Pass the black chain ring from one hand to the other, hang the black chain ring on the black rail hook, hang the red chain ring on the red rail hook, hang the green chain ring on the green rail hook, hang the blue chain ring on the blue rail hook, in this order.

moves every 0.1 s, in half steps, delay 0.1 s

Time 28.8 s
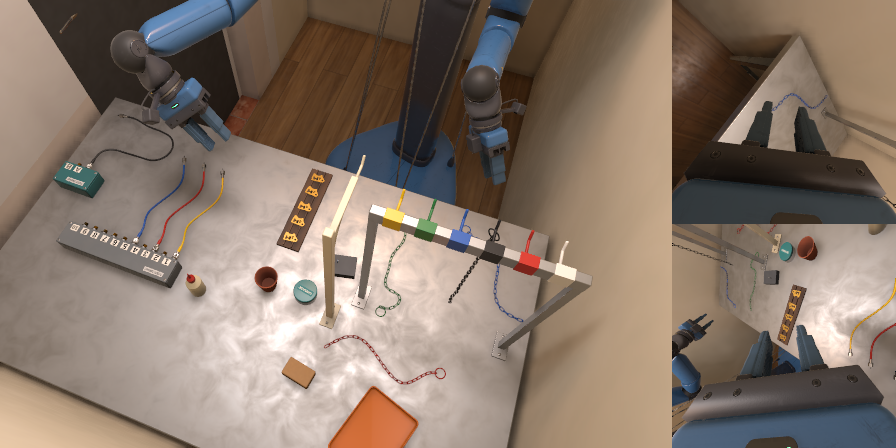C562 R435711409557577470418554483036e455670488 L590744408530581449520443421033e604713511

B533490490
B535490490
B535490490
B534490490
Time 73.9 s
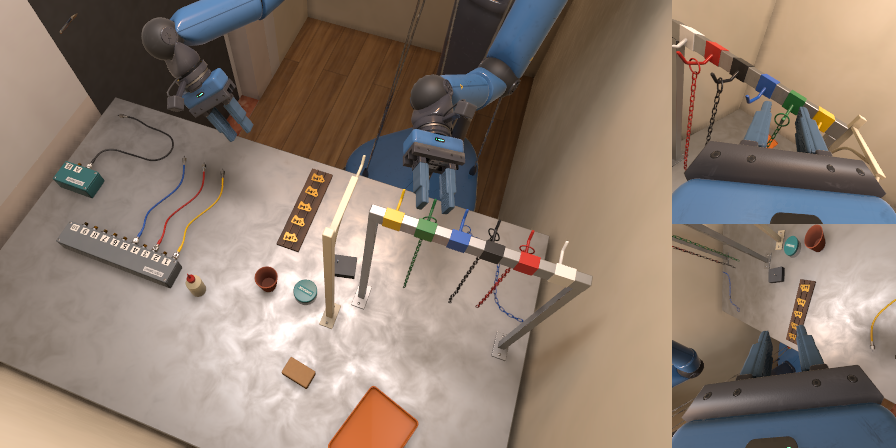C562 R448711415554577465417554490036e473669492 L539675351495502400404472504036e591713459

hold
hold
hold
hold
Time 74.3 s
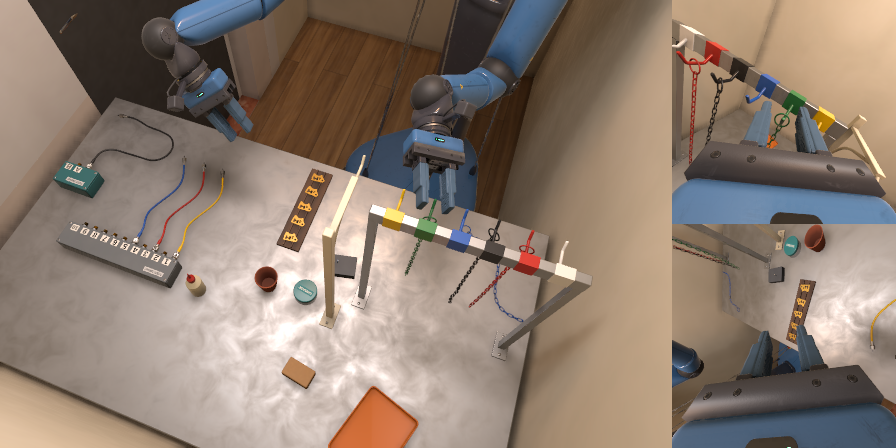C562 R448711415554577465417554490036e473669492 L539675351495502400404472504036e591713459

hold
hold
hold
hold
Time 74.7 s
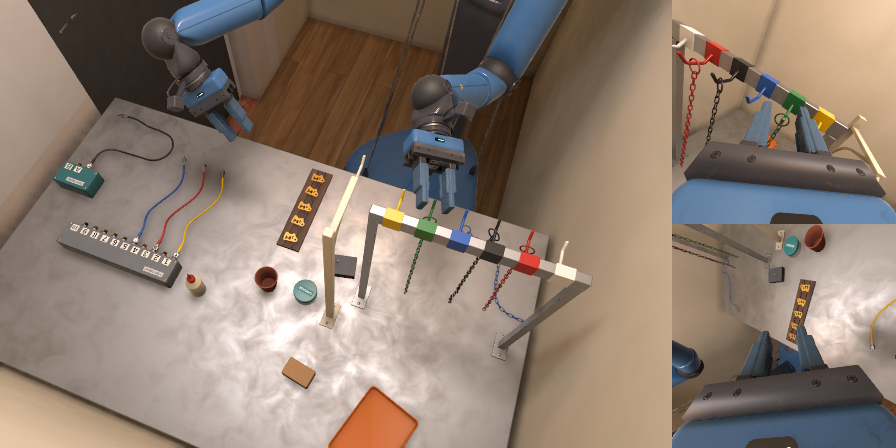C562 R448711415554577465417554490036e473669492 L539675351495502400404472504036e591713459

hold
hold
hold
hold
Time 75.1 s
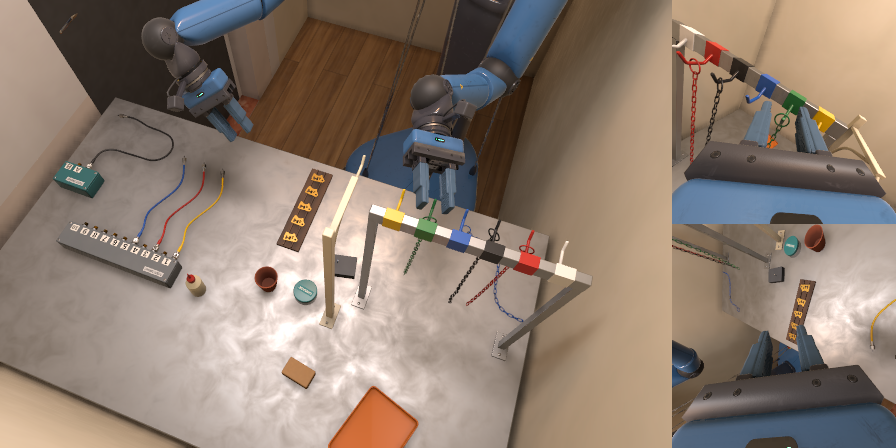C562 R448711415554577465417554490036e473669492 L539675351495502400404472504036e591713459

hold
hold
hold
hold
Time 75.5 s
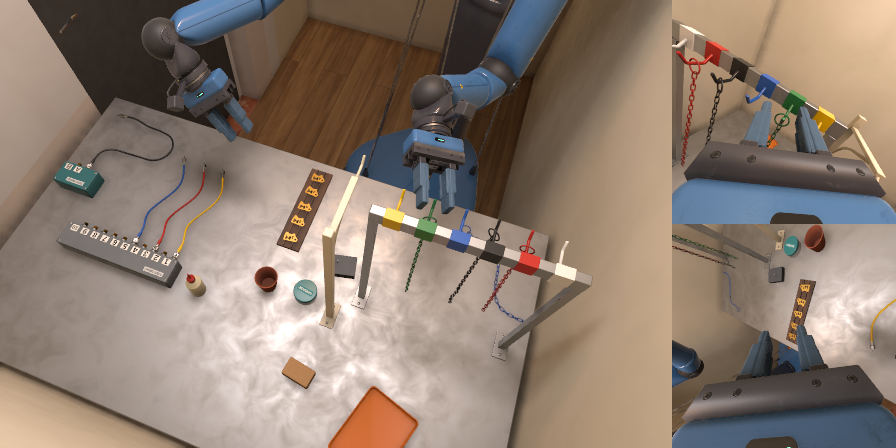C562 R448711415554577465417554490036e473669492 L539675351495502400404472504036e591713459

hold
hold
hold
hold
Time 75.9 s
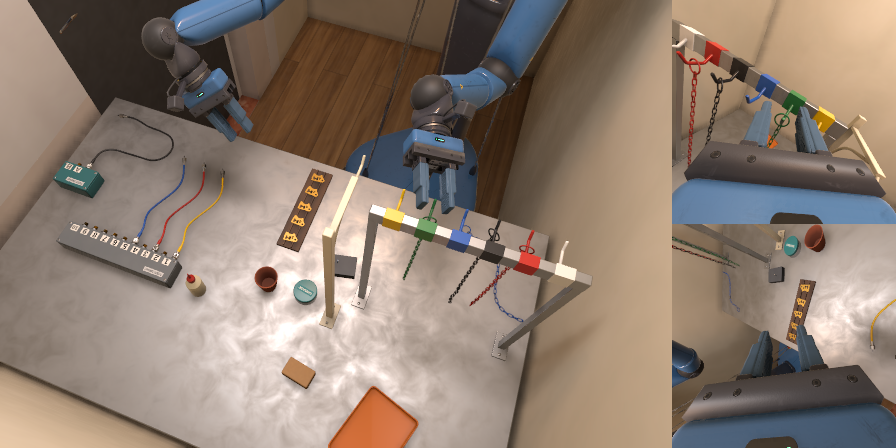C562 R448711415554577465417554490036e473669492 L539675351495502400404472504036e591713459

hold
hold
hold
hold
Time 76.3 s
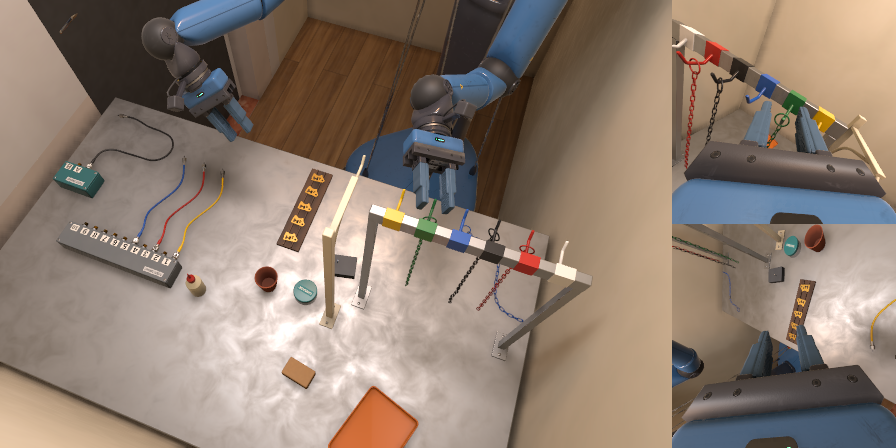C562 R448711415554577465417554490036e473669492 L539675351495502400404472504036e591713459

hold
hold
hold
hold
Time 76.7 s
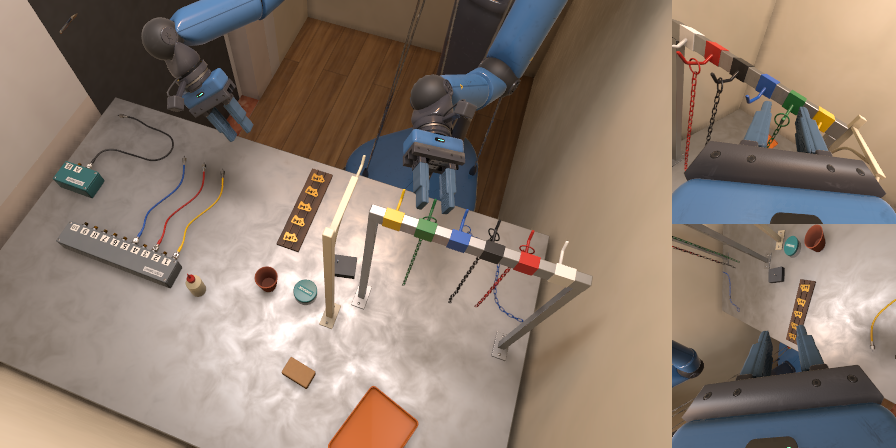C562 R448711415554577465417554490036e473669492 L539675351495502400404472504036e591713459

hold
hold
hold
hold
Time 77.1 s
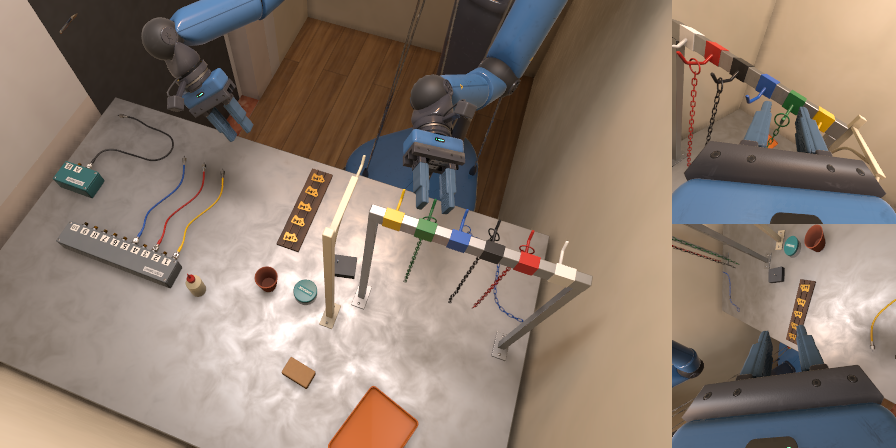C562 R448711415554577465417554490036e473669492 L539675351495502400404472504036e591713459

hold
hold
hold
hold
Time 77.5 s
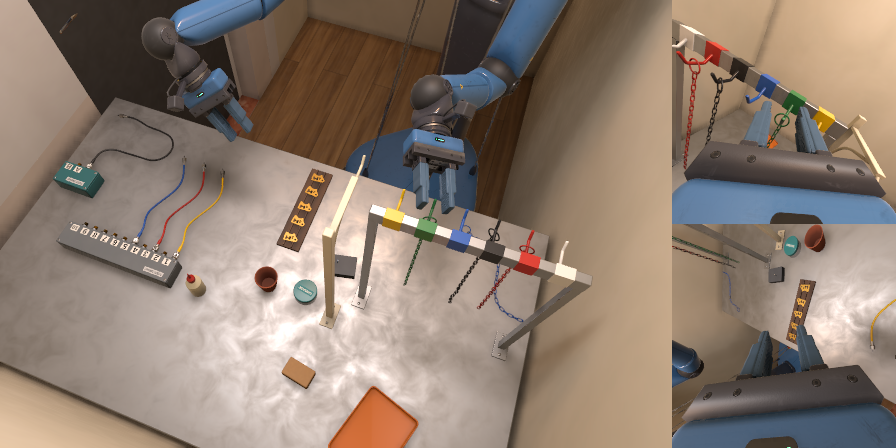C562 R448711415554577465417554490036e473669492 L539675351495502400404472504036e591713459

hold
hold
hold
hold
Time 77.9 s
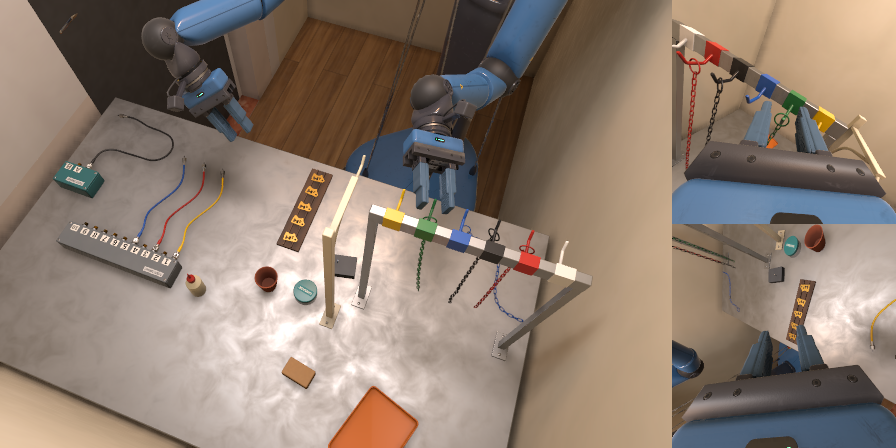C562 R448711415554577465417554490036e473669492 L539675351495502400404472504036e591713459

hold
hold
hold
hold
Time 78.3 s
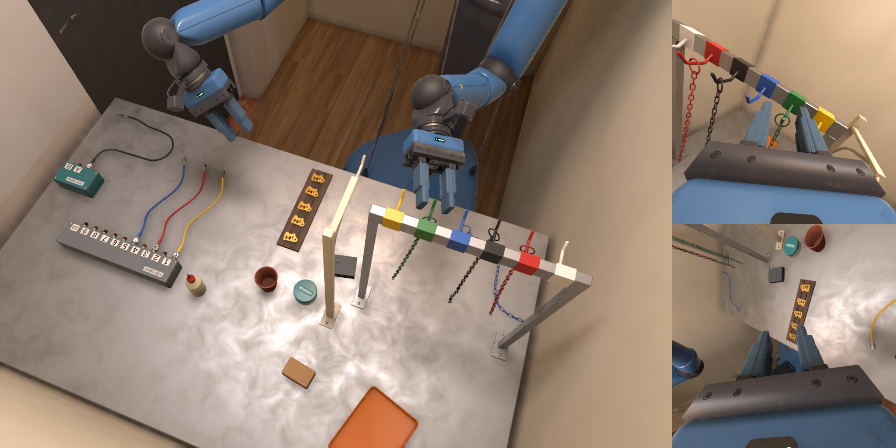C562 R448711415554577465417554490036e473669492 L539675351495502400404472504036e591713459

hold
hold
hold
hold
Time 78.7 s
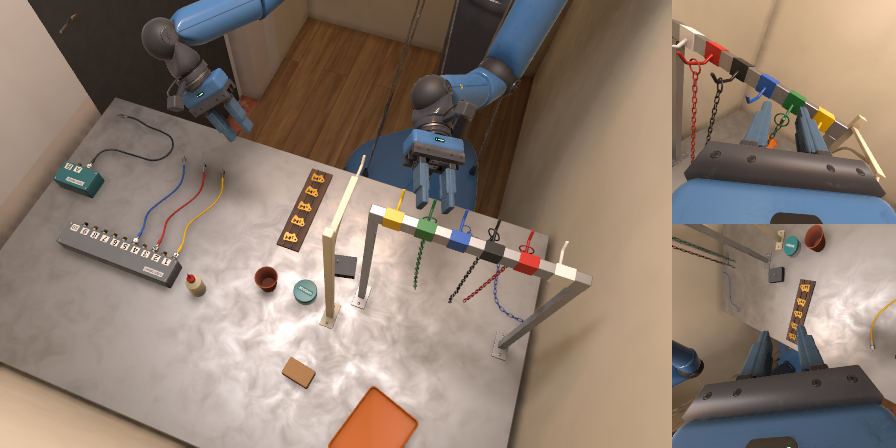C562 R448711415554577465417554490036e473669492 L539675351495502400404472504036e591713459

hold
hold
hold
hold
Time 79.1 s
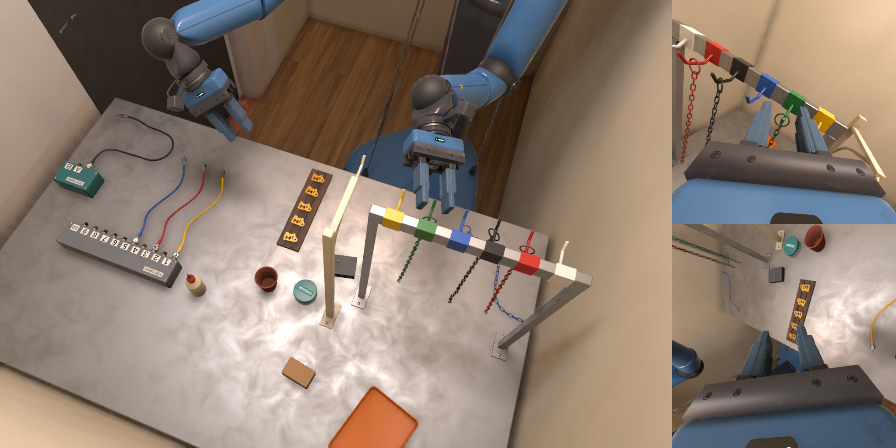C562 R448711415554577465417554490036e473669492 L539675351495502400404472504036e591713459

hold
hold
hold
hold
